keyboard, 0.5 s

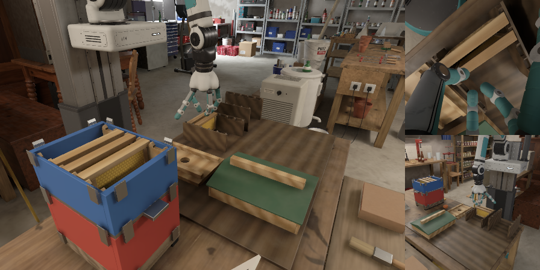R 11 336 832, 2 100 9, 84 3 -54, 26, tips 0 -21 146, 112 -37 129, 12 17 146, -12 17 146, -113 -37 129. Base. Camera 467, 0 47 88, 100 -1 0

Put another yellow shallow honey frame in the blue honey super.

> d7 f12 w27
